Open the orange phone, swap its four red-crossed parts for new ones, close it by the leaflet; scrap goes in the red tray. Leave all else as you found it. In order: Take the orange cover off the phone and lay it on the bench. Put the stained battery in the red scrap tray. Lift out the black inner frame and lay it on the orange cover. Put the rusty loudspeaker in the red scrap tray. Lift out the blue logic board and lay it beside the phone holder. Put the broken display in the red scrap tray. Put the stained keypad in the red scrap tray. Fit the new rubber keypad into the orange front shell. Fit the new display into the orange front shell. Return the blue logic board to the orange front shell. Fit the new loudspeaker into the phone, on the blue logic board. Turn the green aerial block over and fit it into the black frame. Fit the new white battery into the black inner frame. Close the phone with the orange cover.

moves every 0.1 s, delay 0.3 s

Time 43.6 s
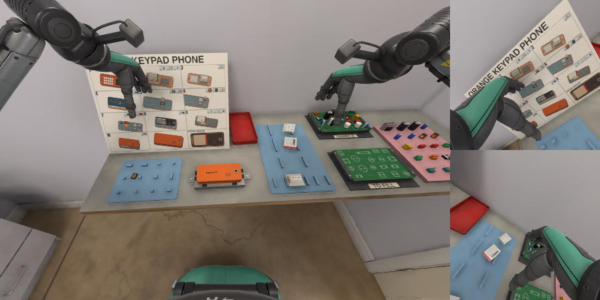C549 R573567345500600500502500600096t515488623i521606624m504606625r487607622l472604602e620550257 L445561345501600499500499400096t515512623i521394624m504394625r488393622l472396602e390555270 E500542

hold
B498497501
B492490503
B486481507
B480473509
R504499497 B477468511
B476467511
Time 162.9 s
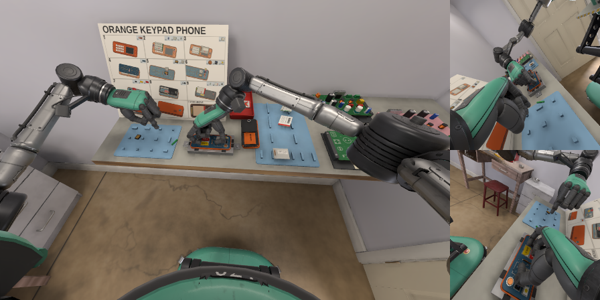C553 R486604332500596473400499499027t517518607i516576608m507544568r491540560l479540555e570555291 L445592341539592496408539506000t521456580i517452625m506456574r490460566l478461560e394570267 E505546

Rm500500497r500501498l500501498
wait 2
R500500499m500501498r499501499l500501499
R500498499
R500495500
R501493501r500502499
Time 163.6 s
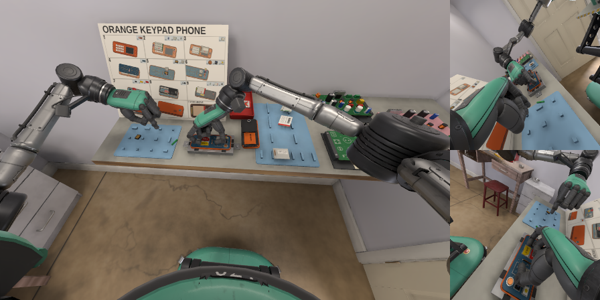C553 R486604332500596473400499499027t517518607i516576608m507544564r490541557l479541552e570554290 L445592341539592496408539506000t521456580i517452625m506456574r490460566l478461560e394570267 E505546

R502488504
R504485509
R509489520
R513496531
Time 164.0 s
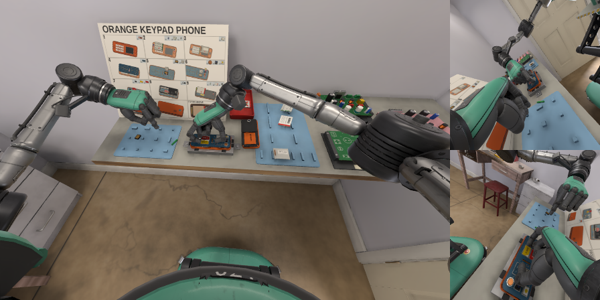C553 R486601332500596473400499499027t516518607i516576608m507545562r490543556l478542551e570553291 L445592341539592496408539506000t521456580i517452625m506456574r490460566l478461560e394570267 E505546

R514507533
R512515528
R508517518
R504514508
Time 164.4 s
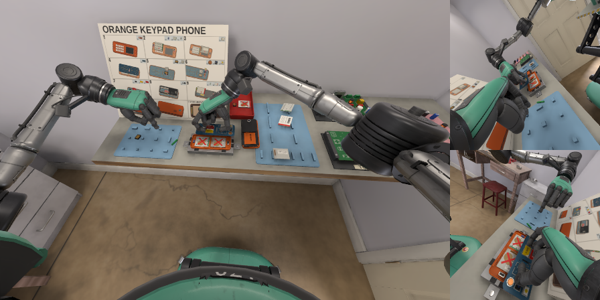C553 R492601345499596472400499499027t516518607i516576608m507545562r490543556l478542551e564551293 L445592341539592496408539506000t521456580i517452625m506456574r490460566l478461560e394570267 E505546

R501509503
R501504501
hold
R500500500
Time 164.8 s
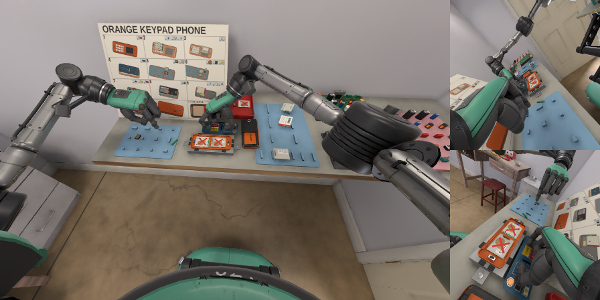C553 R493606349500596473400499499027t516518607i516576608m507545562r490543556l478542551e557551293 L445592341539592496408539506000t521456580i517452625m506456574r490460566l478461560e394570267 E505546

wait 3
R501501500
R502503500
R501505500
R501505500
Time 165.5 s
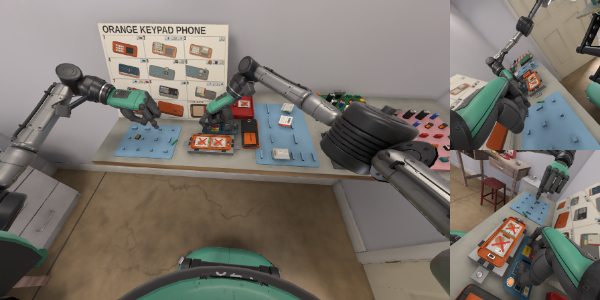C553 R494606349500596473400500499027t516518607i516576608m507545562r490543556l478542551e557551293 L445592341539592496408539506000t521456580i517452625m506456574r490460566l478461560e394570267 E505546

R500505500
R500505500
R499505500
R500505500
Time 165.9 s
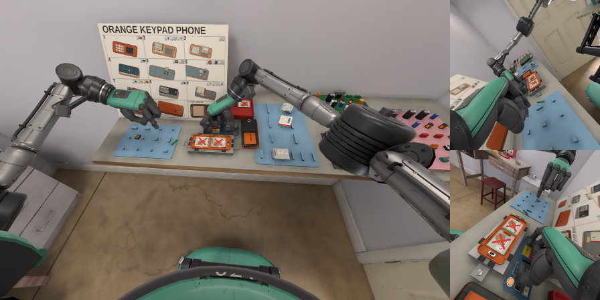C553 R494609349500596473400500499027t516518607i516576608m507545562r490543556l478542551e557552293 L445592341539592496408539506000t521456580i517452625m506456574r490460566l478461560e394570267 E505546

R501499500
R501499500
hold
hold
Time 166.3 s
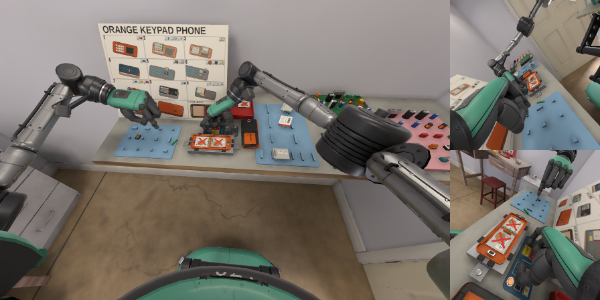C553 R494609349500596473400500499027t516518607i516576608m507545562r490543556l478542551e556552293 L445592341539592496408539506000t521456580i517452625m506456574r490460566l478461560e394570268 E505546

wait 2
R500500499
R499502499
R500503499
R500499500
